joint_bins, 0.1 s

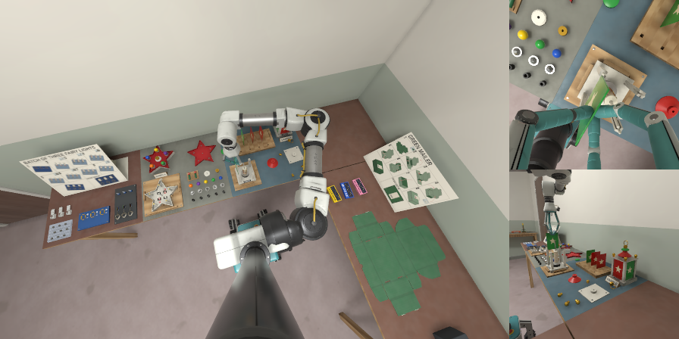R joints 96 30 -95 105 -86 88 -14, 439 -23 257, 1 -1 -100, -3 -100 1, 0, tips 0 -7 199, 5 2 199, -4 2 199. Torso joints 425. Base. Camera 38 -22 1144, 35 -10 -93, -28 -96 0

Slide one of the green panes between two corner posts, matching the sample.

126 128 127 129 126 126 128 34 128 128 128 128 128 128 128 128 128 128 128 128 128
